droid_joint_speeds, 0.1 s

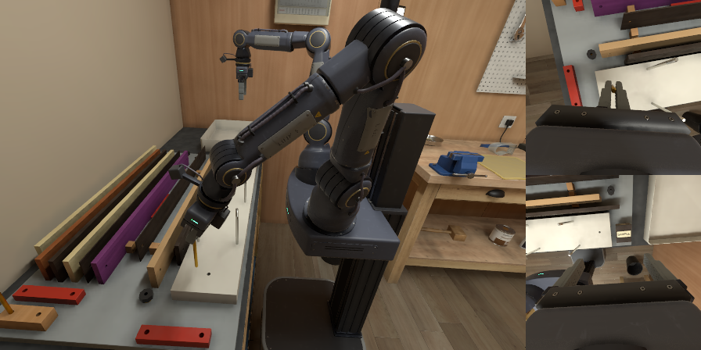R joints 13 4 -1 80 -19 91 -15, 387 -406 372, 0 0 -100, 0 -100 0, 110. L joints 28 6 5 118 -5 29 -39, 421 340 188, 41 -11 -90, -26 -97 0, 7. Torso joints 586. Base. Camera 264 777 590, 1 -88 -47, -100 -3 4

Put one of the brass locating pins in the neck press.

[0.00, -0.01, 0.00, 0.01, 0.00, 0.00, 0.00, 0.00, 0.08, -0.05, -0.04, 0.34, 0.11, -0.30, -0.20, 1.00, 0.001, 0.000, 0.000, 0.00]
